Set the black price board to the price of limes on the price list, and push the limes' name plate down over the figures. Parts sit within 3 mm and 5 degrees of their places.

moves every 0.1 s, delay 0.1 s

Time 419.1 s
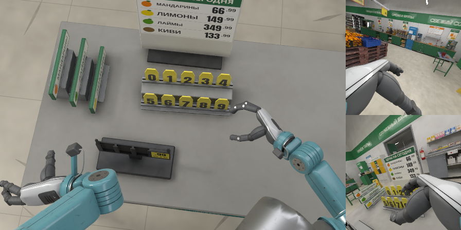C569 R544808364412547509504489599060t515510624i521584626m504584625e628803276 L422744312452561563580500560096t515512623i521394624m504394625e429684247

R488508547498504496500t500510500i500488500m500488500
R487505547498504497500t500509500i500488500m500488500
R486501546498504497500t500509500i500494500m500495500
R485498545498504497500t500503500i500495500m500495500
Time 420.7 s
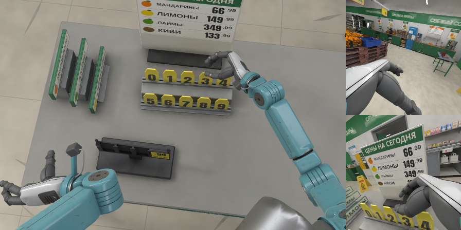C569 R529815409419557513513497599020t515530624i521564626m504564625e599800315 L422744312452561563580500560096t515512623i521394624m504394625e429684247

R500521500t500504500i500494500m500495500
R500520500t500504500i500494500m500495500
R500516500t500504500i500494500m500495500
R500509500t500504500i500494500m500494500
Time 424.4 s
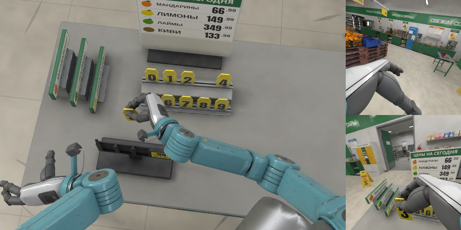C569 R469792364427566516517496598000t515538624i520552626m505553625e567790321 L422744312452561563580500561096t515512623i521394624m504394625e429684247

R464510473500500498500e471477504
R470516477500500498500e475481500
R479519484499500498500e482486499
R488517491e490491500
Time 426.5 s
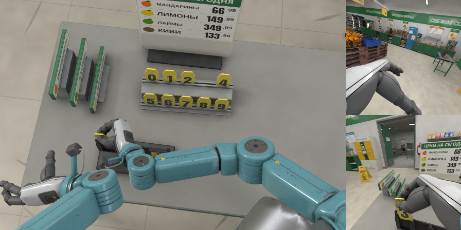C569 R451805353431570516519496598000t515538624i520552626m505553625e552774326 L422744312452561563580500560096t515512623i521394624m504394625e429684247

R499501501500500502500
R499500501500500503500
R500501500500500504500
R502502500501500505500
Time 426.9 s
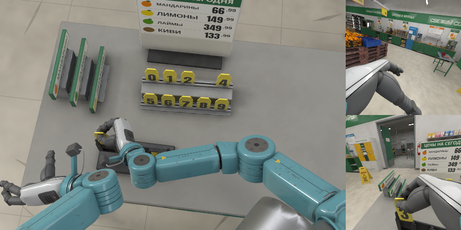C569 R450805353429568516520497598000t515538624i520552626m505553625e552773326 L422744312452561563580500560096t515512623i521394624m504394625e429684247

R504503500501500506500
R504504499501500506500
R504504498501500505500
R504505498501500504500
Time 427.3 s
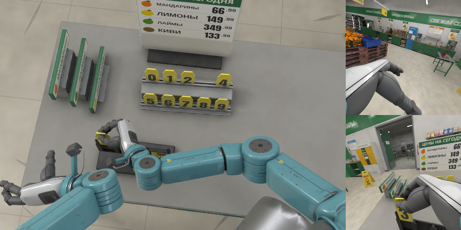C569 R452806353423562517520497598000t515538624i520552626m505553625e555776327 L422744312452561563580500560096t515512623i521394624m504394625e429684247

R503505499501500504500
R502506499500500504500
R502506499500501503500
R501506499
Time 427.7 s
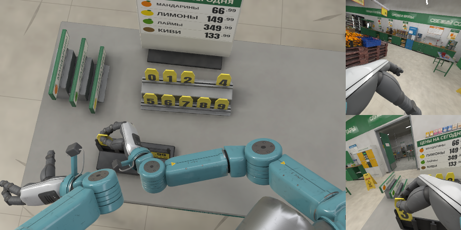C569 R453808353420557518520498598000t515538624i520552626m505553625e558779326 L422744312452561563580500560096t515512623i521394624m504394625e429684247

R500506500
R500506500
R500506500
R500506500
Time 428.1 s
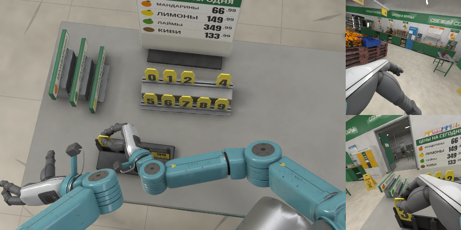C569 R453811353420557518521498598000t515538624i520552626m505553625e558781325 L422744312452561563580500560096t515512623i521394624m504394625e429684247

R500506500
R500505500
R500505500
R500506500e498499500
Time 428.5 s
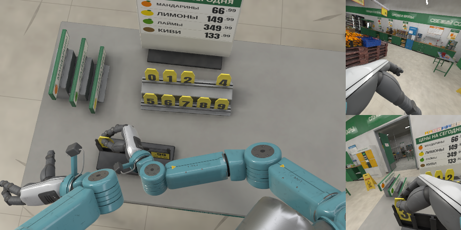C569 R453813353420557519521498598000t515538624i520552626m505553625e558782324 L422744312452561563580500560096t515512623i521394624m504394625e429684247

R500506500
R500506500
R500506500
R500506500
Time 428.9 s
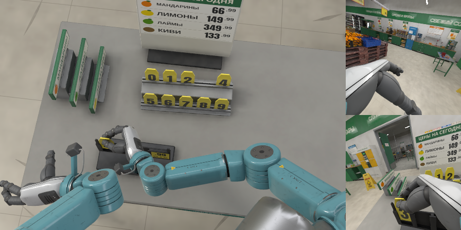C569 R453816352420557519521498598000t515538624i520552626m505553625e558782324 L422744312452561563580500560096t515512623i521394624m504394625e429684247

R500506500
R500506500
R500506500
R500506500
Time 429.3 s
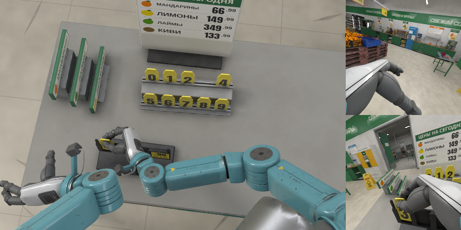C569 R453818352420557518521498598000t515538624i520552626m505553625e557782323 L422744312452561563580500560096t515512623i521394624m504394625e429684247

R500506500
R500506500t501511496i500493497
R500505500
R500500500
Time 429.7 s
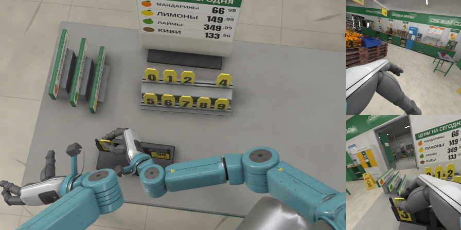C569 R453820352420557518521498598000t515538624i521552626m505553625e557783322 L422744312452561563580500560096t515512623i521394624m504394625e429684247

hold
hold
hold
hold
hold
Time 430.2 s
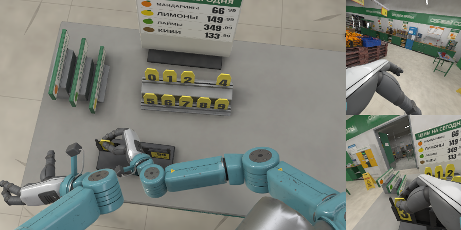C569 R453820352420557518521498598000t515538624i521553625m505554625e557783322 L422744312452561563580500560096t515512623i521394624m504394625e429684247

Rt501510497
R500499501t501505499i500497499m500499500
Rt500499500i500501500m500501500
R500497500
R500494500t500499500i500502500m500502500
R500489500t500498500i500502500m500503500
R502486501t500497500i500503500m500504500
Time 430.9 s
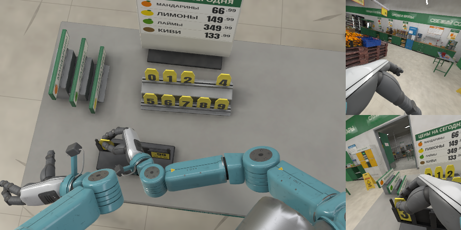C569 R453818352420557518521498598004t515536624i521555626m505555625e557783322 L422744312452561563580500560096t515512623i521394624m504394625e429684247

R509485505t500491500i500511500m500509500
R517485511t500493500m500508500
R528484518m500506500e529496522
R537484523500499500500e539494526
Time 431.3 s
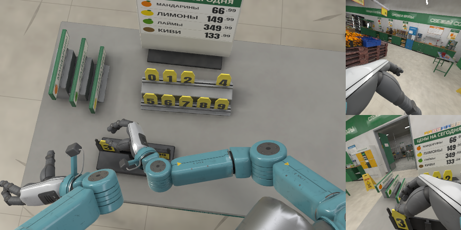C569 R458812356420557519521498598021t515529624i521564626m505564625e561782326 L422744312452561563580500560096t515512623i521394624m504394625e429684247

R543487526e545494524
R546491528500498499500e548494519
R546495529e549493516
R546498528500499500500e548492512
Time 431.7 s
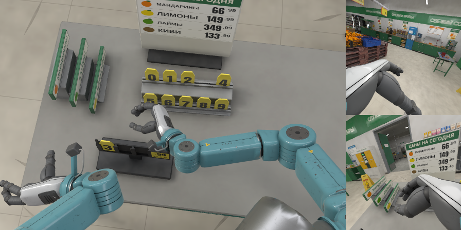C569 R476807367420557517519497598023t515528624i521566626m505566625e579780336 L422744312452561563580500560096t515512623i521394624m504394625e429684247

R546500528e547491509
R546500528500499500500e546490506
R546500528e544489504
R545500528500499500500e542487501
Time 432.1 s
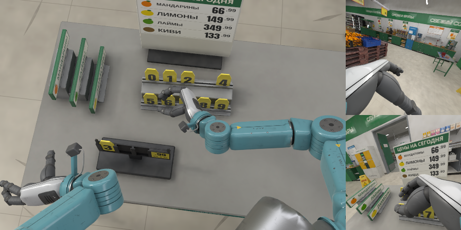C569 R496807379420557516518497598023t515528624i521566626m505566625e599776340 L422744312452561563580500560096t515512623i521394624m504394625e429684247

R545500528e540486499
R546500528501499500500e538485497
R546500528e536484495
R546500528500499500500e533484494
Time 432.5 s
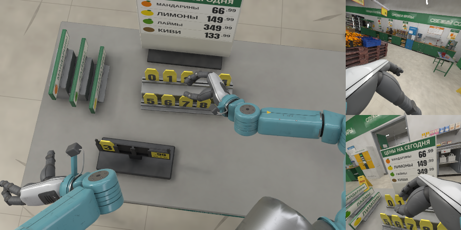C569 R515806391419557516517497599023t515528624i521566626m505566625e616770340 L422744312452561563580500560096t515512623i521394624m504394625e429684247

R545501528500499500500e529485494
R544503527500499500500e525486494
R540507524500499500500
R535512521500499499500
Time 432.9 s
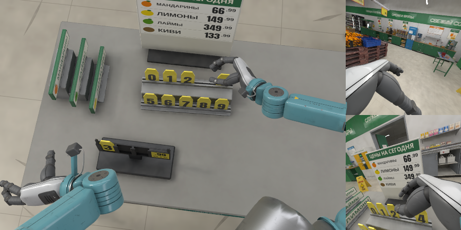C569 R534807402419557514515497599023t515528624i521566626m505566625e629764338 L422744312452561563580500560096t515512623i521394624m504394625e429684247

R525515515
R515515509
R507510504500500500500
hold
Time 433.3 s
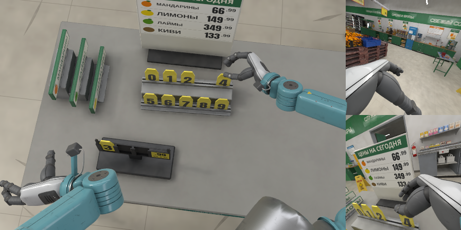C569 R543813408419558513514497599023t515528624i521566626m505566625e632764335 L422744312452561563580500560096t515512623i521394624m504394625e429684247

hold
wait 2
R499505501t500503500i500496500m500497500
R498512501500499501500t500505500i500494500m500495500
R498519501t500505500i500494500
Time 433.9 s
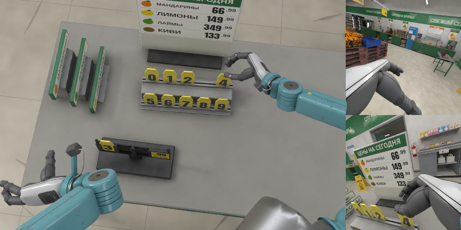C569 R543814408419558514514497599022t515529624i521565626m505565625e632765335 L422744312452561563580500560096t515512623i521394624m504394625e429684247

R499522500t500504500i500494500m500495500
R500521500t500504500i500494500m500495500
R501517500t500504500i500494500m500495500
R500510500t500504500i500493500m500495500
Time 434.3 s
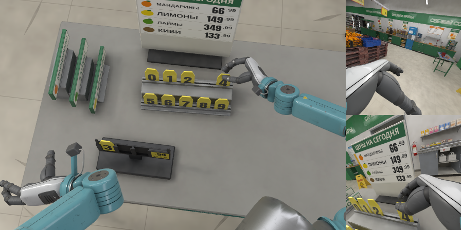C569 R543822408419557513513497599009t515534624i521557626m505559625e629771334 L422744312452561563580500560096t515512623i521394624m504394625e429684247

Rt500504500m500495500
Rt500501500i500497499m500495500
Rt500504498i499496498m500500499
Rt501508497i499494498m500500499
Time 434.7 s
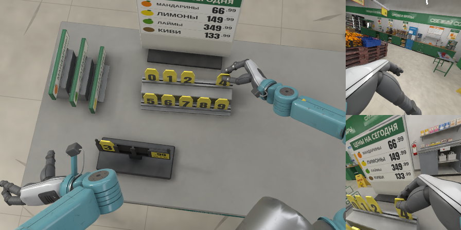C569 R543825408419557513513497599001t515536625i522552626m505553626e628773333 L422744312452561563580500560096t515512623i521394624m504394625e429684247

R500499500t501512496i499493497m500499498
R500494500t501510497i499492497
R500486500t501510497i499492497m500497499
R500476500m500498499
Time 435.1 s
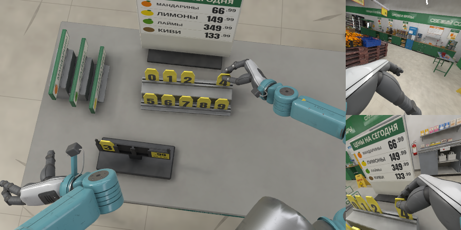C569 R543824408419557513513497599000t515538624i521552626m505553625e628772333 L422744312452561563580500560096t515512623i521394624m504394625e429684247

R500467500e510474508
R500459500500501500500e512469508
R500455500e511468507
R500461499e509473505
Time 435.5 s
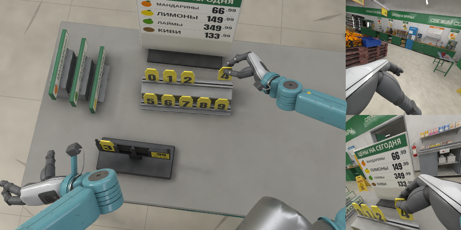C569 R543811408419557514514496599000t515538624i521552626m504554625e633763336 L422744312452561563580500560096t515512623i521394624m504394625e429684247

R500470500
R500484500
R500494500500500500500
hold
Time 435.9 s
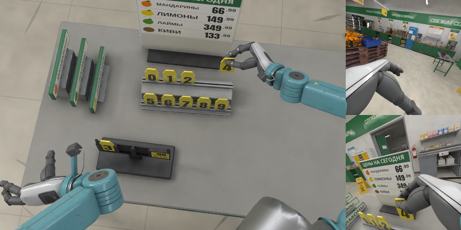C569 R543798408419557514514497599000t515538624i521552626m504554625e635754337 L422744312452561563580500560096t515512623i521394624m504394625e429684247

hold
R493496494500500501500
R484492487500501502500
R473490478500501503500
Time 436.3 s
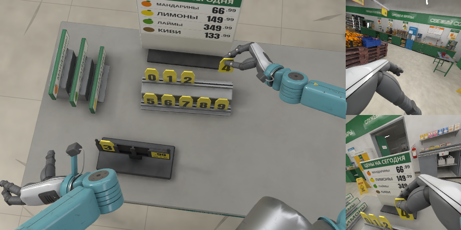C569 R541797407419556514515497599000t515538624i521552626m504554625e635754337 L422744312452561563580500560096t515512623i521394624m504394625e429684247

R465490473500502504500e487510505
R460493468499502504500
R458495467500501504500
R457498465500501503500
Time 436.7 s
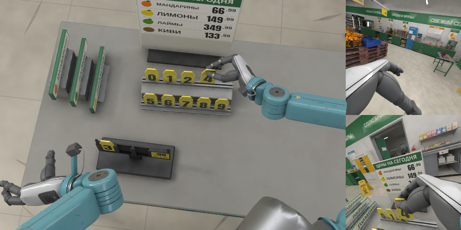C569 R526793395416552516517498598000t515538624i521552626m504554625e631759339 L422744312452561563580500560096t515512623i521394624m504394625e429684247

R456499464500501503500e468519507
R454500464500501504500e462518507
R453501463500501504500e459520504
R454502463499501503500e456522501
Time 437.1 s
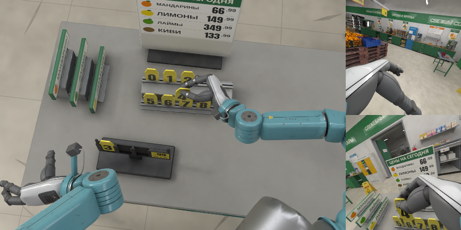C569 R507793380414548517519499598000t515538624i521552626m504554625e618767341 L422744312452561563580500561096t515512623i521394624m504394625e429684247

R455501463500501503500e454521498
R456500465500501503500e453519495
R457501466500501504500e453517491
R459502467500501504500
